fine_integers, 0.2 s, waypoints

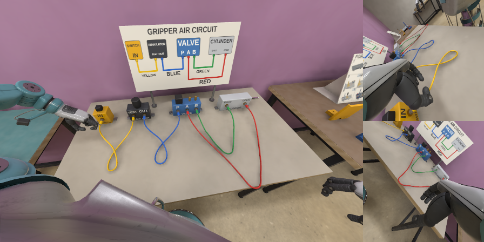R 330 -371 997, 1 0 -100, 73 68 0, 47, tips 15 16 124, 21 78 125, 4 78 125. L 289 544 959, -2 0 -100, -46 89 1, 10, tips 18 -29 106, 18 -65 107, 6 -43 74. Base. Head 21 49. Camera 126 28 1406, 62 24 -75, 36 -93 0
33006,-37086,99720,12570,28726,19,4670,1533,1612,12423,2086,7794,12504,390,7772,12508,28874,54402,95885,7450,-30324,-119,1043,1770,-2870,10633,1788,-6477,10730,612,-4348,7393,0,0,0,3659,8514

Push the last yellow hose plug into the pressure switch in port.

33006,-37083,99726,12569,28728,16,4706,1522,1625,12424,2083,7814,12506,393,7777,12503,25070,52286,97285,7435,-30287,29,1037,1764,-2866,10639,1740,-6544,10732,581,-4354,7343,-1,-5,0,3630,8513
